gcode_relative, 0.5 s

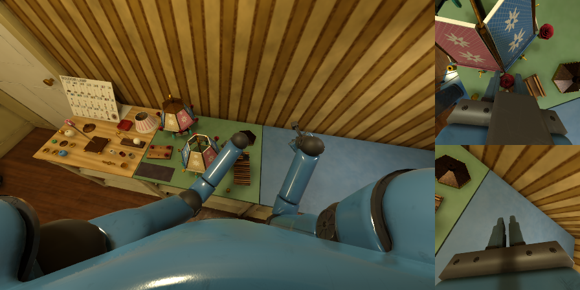R 489 -432 275, 60 -32 -74, 29 -77 57, 13. L 495 -66 161, 24 25 -94, 71 -71 0, 32. Base. Camera 100 -5 884, 54 -3 -84, -6 -100 0

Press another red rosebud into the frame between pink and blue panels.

T2 G91 G1 X0.4 Y0.6 Z-14.8 A-0.5 B0.1 C0.5 S22.2
